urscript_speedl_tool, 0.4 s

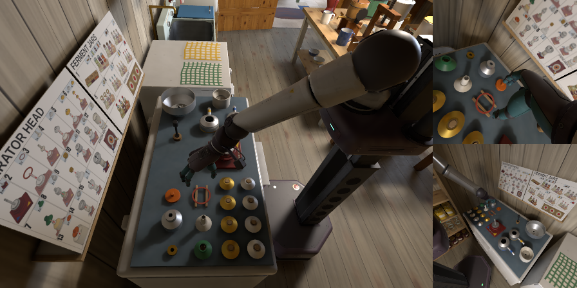R -27 655 392, -1 100 -1, -95 -1 -31, 76, tips 15 3 126, 23 93 126, 6 96 125, -10 40 65, -21 39 58. Base. Camera 801, 3 77 64, 100 -4 0

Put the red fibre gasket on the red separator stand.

speedl(in_tool([-0.003, -0.004, 0.148, 0.01, 0.00, 0.00]), a=5)
rq_move(27)
set_thumb([0.000, -0.010, -0.004])
set_index([-0.001, 0.008, -0.001])
set_middle([0.000, 0.003, 0.000])
set_ring([0.000, 0.001, 0.002])
set_little([-0.002, 0.000, 0.000])
set_base([0.000, 0.000, 0.000])
